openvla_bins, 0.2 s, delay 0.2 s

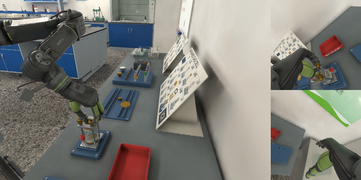R -298 15 55, -2 88 48, 90 22 -38, 96, tips 15 -12 123, 21 106 124, 4 106 125, -13 107 122, -28 104 102. L -146 100 511, 7 83 56, -100 3 8, 11, tips 15 -34 124, 24 -59 125, 6 -60 125, -10 -43 56, -22 -42 51. Base. Camera 467, 1 -88 -48

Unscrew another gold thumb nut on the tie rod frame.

128 128 128 128 128 128 255 128 128 128 128 128 128 128 128 128 128 128 128 128 128 128 128 128 128 130 48 86 0 128 128 128 128 129 128 128 128 128 128 128 128 128 128 128 128 128 128
